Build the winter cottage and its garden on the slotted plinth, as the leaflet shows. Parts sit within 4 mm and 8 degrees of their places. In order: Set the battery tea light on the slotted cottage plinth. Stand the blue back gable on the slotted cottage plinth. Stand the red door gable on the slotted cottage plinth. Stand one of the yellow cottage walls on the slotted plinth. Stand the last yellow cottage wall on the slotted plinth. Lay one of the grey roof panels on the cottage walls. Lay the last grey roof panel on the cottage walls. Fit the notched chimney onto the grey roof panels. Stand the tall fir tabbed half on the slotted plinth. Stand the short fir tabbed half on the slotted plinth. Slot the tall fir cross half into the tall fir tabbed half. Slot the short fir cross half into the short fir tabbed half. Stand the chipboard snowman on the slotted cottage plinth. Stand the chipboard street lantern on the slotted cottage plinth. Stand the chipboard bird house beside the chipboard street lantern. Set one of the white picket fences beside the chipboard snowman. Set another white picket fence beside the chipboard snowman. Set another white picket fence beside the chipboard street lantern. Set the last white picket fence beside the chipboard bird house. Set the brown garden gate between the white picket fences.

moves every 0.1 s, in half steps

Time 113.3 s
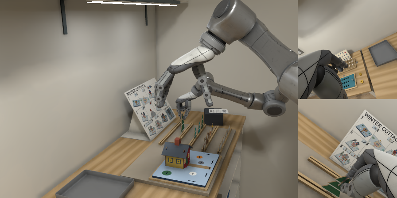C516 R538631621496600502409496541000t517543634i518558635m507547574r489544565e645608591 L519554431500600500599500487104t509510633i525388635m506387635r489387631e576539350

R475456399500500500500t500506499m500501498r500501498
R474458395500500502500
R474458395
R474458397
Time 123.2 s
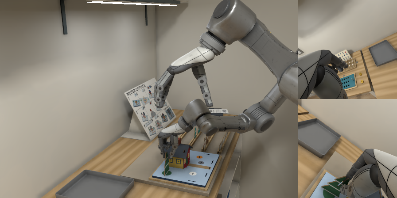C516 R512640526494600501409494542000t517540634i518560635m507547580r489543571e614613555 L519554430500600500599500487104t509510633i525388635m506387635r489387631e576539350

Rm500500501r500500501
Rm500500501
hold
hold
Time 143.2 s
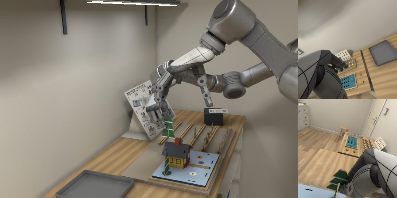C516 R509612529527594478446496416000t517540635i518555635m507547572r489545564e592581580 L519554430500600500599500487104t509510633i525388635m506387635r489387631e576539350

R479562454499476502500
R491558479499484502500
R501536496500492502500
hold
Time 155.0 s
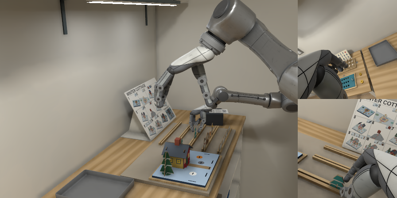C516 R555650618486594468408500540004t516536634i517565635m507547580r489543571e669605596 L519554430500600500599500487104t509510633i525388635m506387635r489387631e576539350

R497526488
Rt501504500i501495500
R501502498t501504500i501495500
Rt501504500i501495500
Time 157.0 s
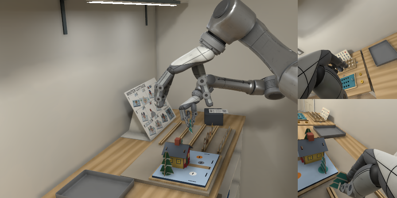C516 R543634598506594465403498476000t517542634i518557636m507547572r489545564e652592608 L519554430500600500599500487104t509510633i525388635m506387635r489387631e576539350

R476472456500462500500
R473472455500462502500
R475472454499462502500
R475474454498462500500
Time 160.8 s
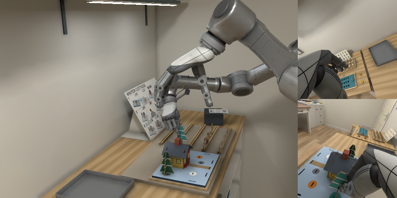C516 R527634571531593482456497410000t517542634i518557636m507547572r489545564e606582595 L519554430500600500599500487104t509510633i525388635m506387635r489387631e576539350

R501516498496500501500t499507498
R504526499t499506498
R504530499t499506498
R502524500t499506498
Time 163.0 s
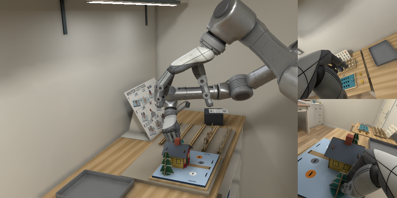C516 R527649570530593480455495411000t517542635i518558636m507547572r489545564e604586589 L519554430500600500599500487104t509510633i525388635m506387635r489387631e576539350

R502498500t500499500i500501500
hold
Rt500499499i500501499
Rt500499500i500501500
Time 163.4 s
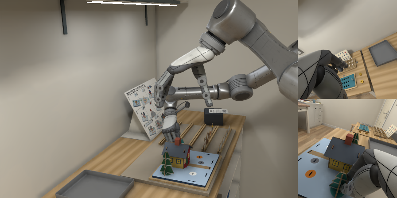C516 R527650570530593480455495411000t517541635i518559636m507547572r489545564e604586589 L519554430500600500599500487104t509510633i525388635m506387635r489387631e576539350

Rt499495500i499506500
Rt499494500i499507500m500499503r500499504
Rt499496500m500500506r500499505
Rr500499505
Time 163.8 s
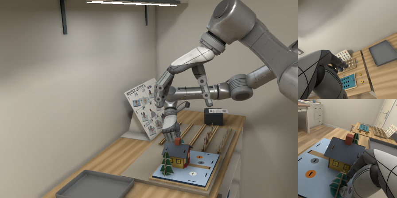C516 R527649570530593480455495411004t516535635i517565636m507547575r489544567e604586589 L519554430500600500599500487104t509510633i525388635m506387635r489387631e576539350

Ri500501500m500499503r500499504
Rm500500502
Rm500500502
hold
hold
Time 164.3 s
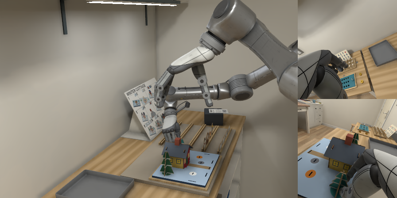C516 R527649570530593480455495411005t516535635i517566636m507547580r489543571e604586589 L519554430500600500599500487104t509510633i525388635m506387635r489387631e576539350

R497478503
R491460506
R488452509500502500500
R492456510502508500500
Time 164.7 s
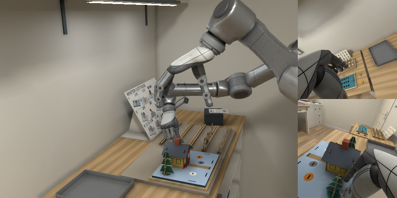C516 R526644571530593480455495411005t516535635i517566636m507547580r489543571e603584590 L519554430500600500599500487104t509510633i525388635m506387635r489387631e576539350

R501460512504520501500
R513466511507530503500
R525474513509536504500
R533480511509538504500
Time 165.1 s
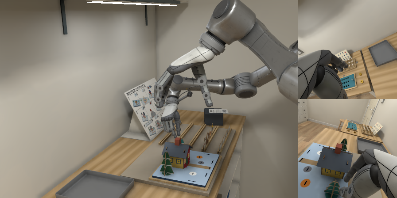C516 R526636574525595480439499421005t516535635i517566636m507547580r489543571e614586598 L519554430500600500599500487104t509510633i525388635m506387635r489387631e576539350

R537488510509540504500
R539492509509538504500
R541496507509538502500
R539496507509538504500
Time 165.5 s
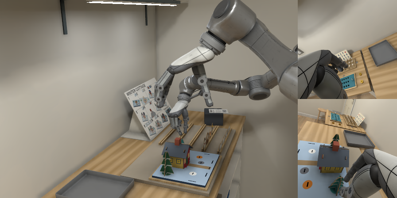C516 R534634576517597481419502442005t516535635i517566636m507547580r489543571e632591604 L519554430500600500599500487104t509510633i525388635m506387635r489387631e576539350

R538498506509538504500
R541500507509536504500
R541500507509536502500
R538500506509538502500
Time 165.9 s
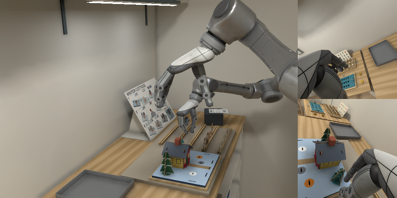C516 R542634578509598484406503467005t516535635i517566636m507547580r489543571e647596604 L519554430500600500599500487104t509510633i525388635m506387635r489387631e576539350

R538502504509538504500e552534476
R538504506509538504500e549536470
R540504505511538502500e544536467
R540504505511538502500
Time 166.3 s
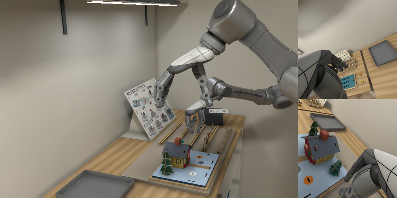C516 R549635580503599489400502495005t516535635i517566636m507547580r489543571e658603599 L519554430500600500599500487104t509510633i525388635m506387635r489387631e576539350

R538506506511536502500
R538508506511536502500
R536510504511538502500
R534514504511538502500
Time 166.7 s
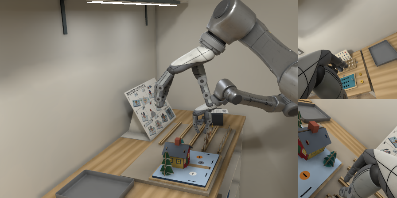C516 R557636582498600496403499523005t516535635i517566636m507547580r489543571e667610590 L519554430500600500599500487104t509510633i525388635m506387635r489387631e576539350

R527522502509532502500
R516526500509524502500
R508520500
R504506499502504500500
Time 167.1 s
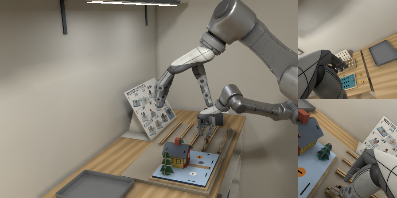C516 R561641582496600502408496540005t516535635i517566636m507547580r489543571e670615582 L519554430500600500599500487104t509510633i525388635m506387635r489387631e576539350

hold
hold
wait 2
R500500500
hold
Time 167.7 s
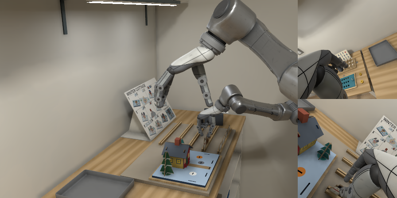C516 R561641582497600502409496540005t516535635i517566636m507547580r489543571e670615582 L519554430500600500599500487104t509510633i525388635m506387635r489387631e576539350

hold
hold
R502516501500500498500
R500532502498500499500t501504500i500498500
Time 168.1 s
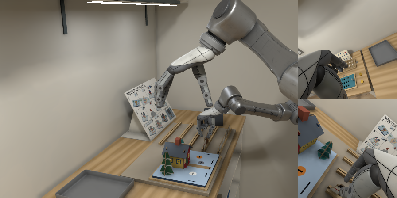C516 R560644582498600501409497540005t516535635i517566636m507547580r489543571e670615581 L519554430500600500599500487104t509510633i525388635m506387635r489387631e576539350

R500540502t501507500i500495500
R500536502i500495500
R502520501t501506500i501494500
R504506499t501505500i501494500
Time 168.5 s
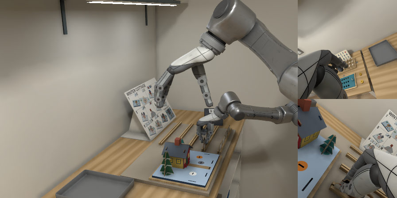C516 R560650583498600501409498540000t517543635i517560636m507547580r489543571e671616579 L519554430500600500599500487104t509510633i525388635m506387635r489387631e576539350

Ri501494500
Rt501505498i501495498
Rt501507497i501494497m500500497r500500497
Rt501508497i501496498
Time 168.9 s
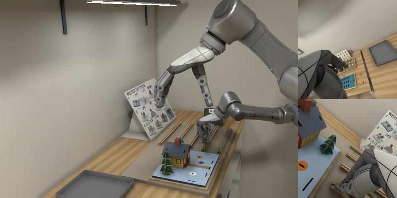C516 R560650583497600501409497540000t517542635i518556636m507547578r489544569e671616579 L519554430500600500599500487104t509510633i525388635m506387635r489387631e576539350

R502496500t501508497i500498498m500500496r500500497
R502480500i500498498m500500497r500500497
R499460494i500498498m500500497r500500497
R488452466
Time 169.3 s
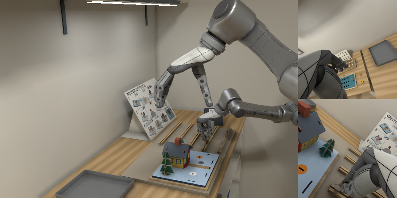C516 R560644581497600501409497541000t517541635i518556636m507547574r489544565e670616580 L519554430500600500599500487104t509510633i525388635m506387635r489387631e576539350

R476454434m500501497r500501498
R469460411502502500500
R465466401
R464470399500500502500
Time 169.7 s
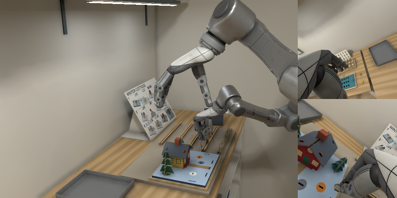C516 R554637565497600501409497541000t517541635i518556636m507548572r489544564e658620572 L519554430500600500599500487104t509510633i525388635m506387635r489387631e576539350

R465472401500500502500e431512450
R464474399e428508447
R464478399e429506441
R464488397500500502500e436504437
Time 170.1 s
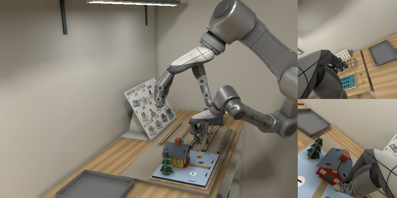C516 R545632541496600502409496542000t517541635i518556636m507548572r489545564e644622560 L519554430500600500599500487104t509510633i525388635m506387635r489387631e576539350

R464498399e441500442
R466520405e450494469
R471542418499500502500e458488495
R485554452499502502500e477490516
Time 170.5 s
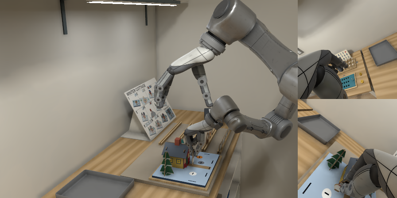C516 R537638522495600503409494542000t517541635i518556636m507548572r489545564e634621553 L519554430500600500599500487104t509510633i525388635m506387635r489387631e576539350

R496554482e497496515
R501536498
hold
hold
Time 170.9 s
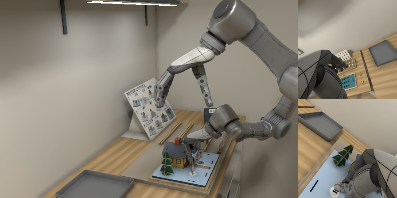C516 R537644521495600502410494543000t517541635i518556636m507548572r489545564e634621555 L519554430500600500599500487104t509510633i525388635m506387635r489387631e576539350

hold
hold
hold
hold
R503498505
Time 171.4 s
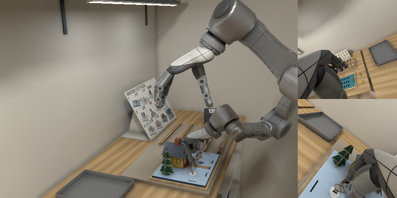C516 R537644521495600502410494543000t517541635i518556636m507548572r489545564e634621555 L519554430500600500599500487104t509510633i525388635m506387635r489387631e576539350

hold
hold
hold
R500504500497502495500
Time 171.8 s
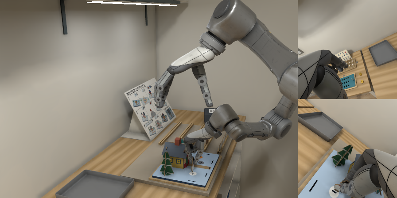C516 R537644521495600502410494543000t517541635i518556636m507548572r489545564e634621555 L519554430500600500599500487104t509510633i525388635m506387635r489387631e576539350

R498506500492502492500
hold
hold
Rt503508498i500499499r500501500
Rt503508498i500499499
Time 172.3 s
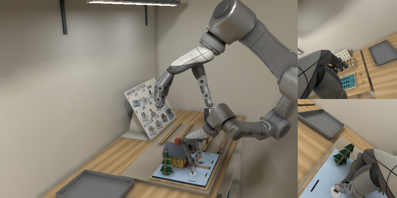C516 R537645521499600499410499543000t517541635i518556636m507548572r489545564e633621554 L519554430500600500599500487104t509510633i525388635m506387635r489387631e576539350

R502500501t503508498i500499499
R503502503t503508498i500499499
R503502503500502500500t503508498i500499499
R503502503t503509498i500499499
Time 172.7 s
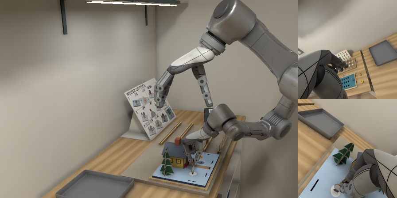C516 R537645521499600499410499544000t517541635i518556636m507548572r489545564e634621554 L519554430500600500599500487104t509510633i525388635m506387635r489387631e576539350

R502504501t503509497i500499498
R502506501t503508497
R500506502t503508498
Rt502505498i501494498
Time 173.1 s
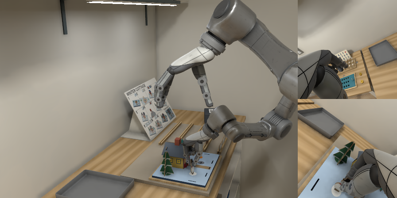C516 R537647521499600499410499544000t518545634i517560635m507548572r489545564e634621554 L519554430500600500599500487104t509510633i525388635m506387635r489387631e576539350

R502500501t502504499
hold
hold
R508504498506496509500
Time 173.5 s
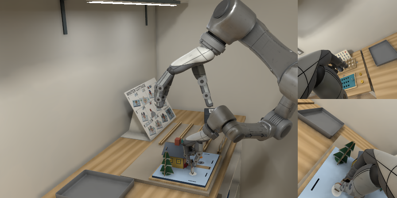C516 R537647521498600499410498544000t517544634i517559636m507548572r489545564e634621554 L519554430500600500599500487104t509510633i525388635m506387635r489387631e576539350

R511508495512492518500t502504499i500496499
R512508497511492514500t502503499m500500501r500499501
Rt501502499i500497499
Rt500501500i500499500r499500500
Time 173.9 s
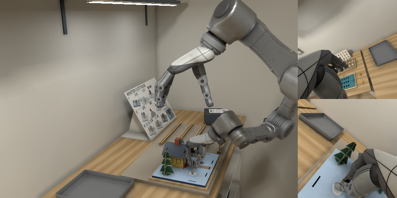C516 R538648521490599506409489540000t517544634i517560636m507548572r489545565e638622556 L519554430500600500599500487104t509510633i525388635m506387635r489387631e576539350

R500498502t500499500i500500499m500500499r500501499
Ri500501500m500500499
Rt500499500
Rt500499500i500501500
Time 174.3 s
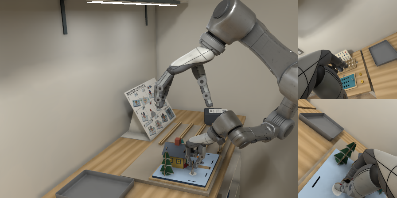C516 R538648521490599505409489540000t517543634i517561636m507548572r489546564e638622556 L519554430500600500599500487104t509510633i525388635m506387635r489387631e576539350

Rt500497500i500503500
Rt499494500i499506500m500500502r500499502
Rt499494500i499504500m500501503r500498505
Rm499501504r500499505
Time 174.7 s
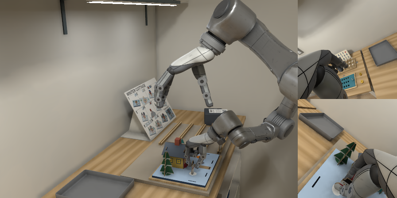C516 R538648521490599505409489540004t516537634i517566636m507548574r490544567e638622556 L519554430500600500599500487104t509510633i525388635m506387635r489387631e576539350

Rm499500502r500499504
Rm500500502r500500503
Rm500500502
Rm500500502
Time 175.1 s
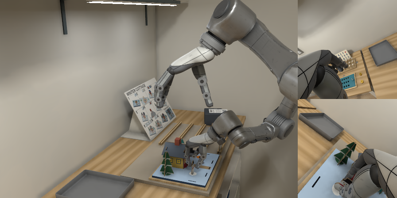C516 R538648521490599505409489540005t516536634i517566636m507548577r489544571e638622556 L519554430500600500599500487104t509510633i525388635m506387635r489387631e576539350

Rm500500502
hold
Rm500499501
Rm500499501
Rm500499501
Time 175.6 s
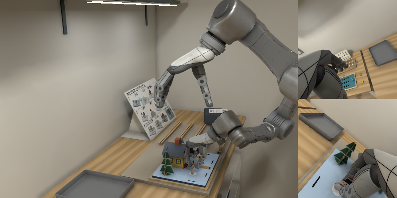C516 R538648521490599505409489540005t516536634i517566636m507548579r489544571e638622556 L519554430500600500599500487104t509510633i525388635m506387635r489387631e576539350

Rm500499501
R502496501
R504480499
R506462501
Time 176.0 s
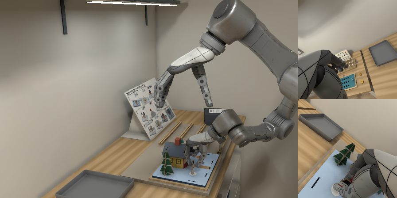C516 R538646520490599505409489540004t516536634i517566636m507547580r489544571e637622556 L519554430500600500599500487104t509510633i525388635m506387635r489387631e576539350

R510450506e485494506
R514448517e489494515
R523456548500500498500e508494533
R535468578e529492553
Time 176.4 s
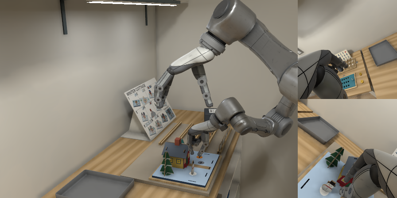C516 R542636527491599505409490540004t516536634i517566636m507547580r489544571e637621559 L519554430500600500599500487104t509510633i525388635m506387635r489387631e576539350

R541476595498500499500e544490564
R541484599e548488567
R540488600500500498500e550484566
R540490600e552480564
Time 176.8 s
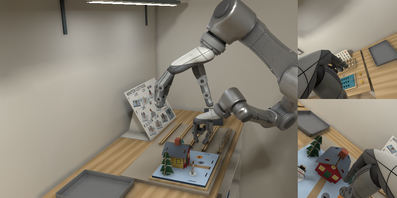C516 R550633548492600504409491540004t516536634i517566636m507547580r489544571e648618573 L519554430500600500599500487104t509510633i525388635m506387635r489387631e576539350

R540492600500502498500e558474563
R540494600500502498500
R540496600500500498500
R540498600500500498500
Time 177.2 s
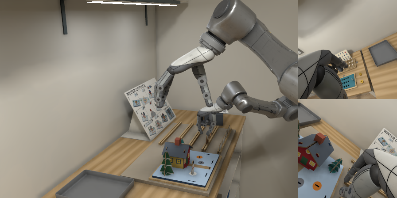C516 R558632569493600503409493540004t516536634i517566636m507547580r489544571e662612586 L519554430500600500599500487104t509510633i525388635m506387635r489387631e576539350

R540498600500500498500
R540498600
R540498600500500498500e557454550
R539498598e554452547
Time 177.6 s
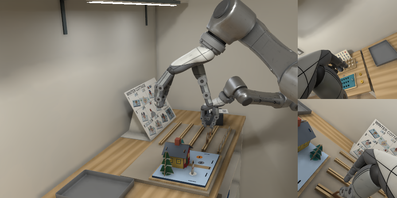C516 R565632588495600502408494540004t516536634i517566636m507547580r489544571e675604597 L519554430500600500599500487104t509510633i525388635m506387635r489387631e576539350

R539500598500502498500e553452541
R539502598
R539504598
R536506594500500498500
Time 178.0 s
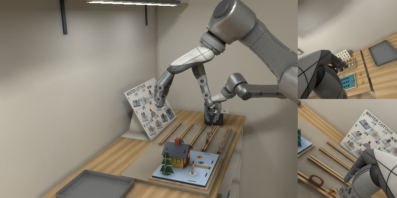C516 R574633611496600502409496540004t516536634i517566636m507547580r489544571e687593605 L519554430500600500599500487104t509510633i525388635m506387635r489387631e576539350

R529516573
R519522547
R511516522
hold
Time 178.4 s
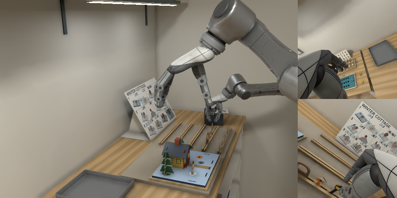C516 R578636621497600501409497540004t516536634i517566636m507547580r489544571e691589607 L519554431500600500599500487104t509510633i525388635m506387635r489387631e576539350

hold
hold
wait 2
R501498496
R501498494
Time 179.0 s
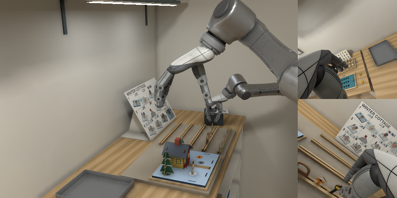C516 R578636620497600501409496540004t516536634i517566636m507547580r489544571e691589607 L519554430500600500599500487104t509510633i525388635m506387635r489387631e576539350

hold
hold
hold
R500512500
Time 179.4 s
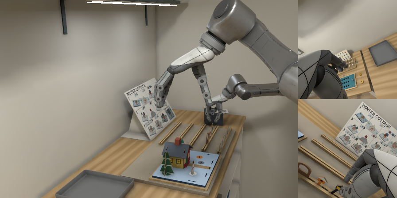C516 R578637620497600501409496540004t516536634i517566636m507547580r489544571e691590607 L519554430500600500599500487104t509510633i525388635m506387635r489387631e576539350

R500526502t500502500i500497500
R500532500t501505500i501494500
R500530500i501494500
R500518498t501505500i501494500
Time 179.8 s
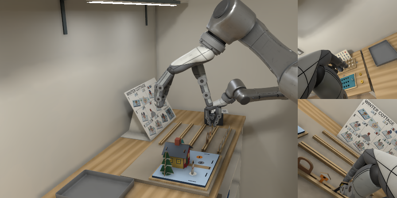C516 R577643620497600501409497540000t517540634i518560636m507547580r489544571e691593604 L519554430500600500599500487104t509510633i525388635m506387635r489387631e576539350

Rt501504500i501494499
Rt501504500
Rt500503499i500496499
Rt501506498i501493498m500500497r500500497
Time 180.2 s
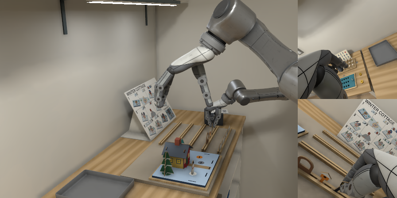C516 R577644620497600501409496540000t517542635i518558636m507547580r489544571e691593604 L519554430500600500599500487104t509510633i525388635m506387635r489387631e576539350

Rt500505498
R502494500t500506498i501492498m500500496r500500497
R502480500t501507498i501493498m500500497r500500497
R503462493t501507498m500500497r500500497
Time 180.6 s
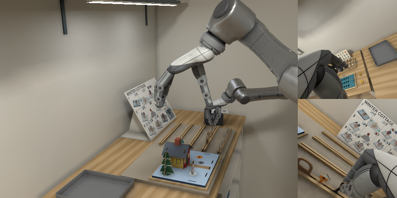C516 R577641620497600502409496540000t517542634i518557636m507547575r490544566e691592604 L519554430500600500599500487104t509510633i525388635m506387635r489387631e576539350

R503456467
R501460434t500506498m500501497r500501498
R500468412
R499478400
